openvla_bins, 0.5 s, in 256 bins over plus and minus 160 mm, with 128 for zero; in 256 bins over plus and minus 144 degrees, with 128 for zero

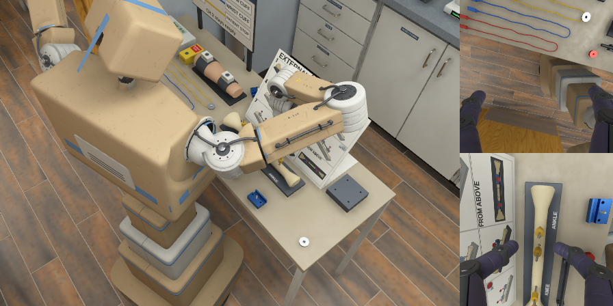R 173 -15 1310, 9 55 83, -78 56 -28, 44, tips 0 -31 146, 0 29 147. L -309 -367 1343, 0 58 82, 82 47 -33, 126, tips 0 75 146, 0 -74 147. Base. Camera 1215, 0 -57 -82

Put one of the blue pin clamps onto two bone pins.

128 124 124 128 127 125 113 128 128 128 128 128 128 128 128 128 128 128 128 255 128 128 128 128 128 128 128 128 128
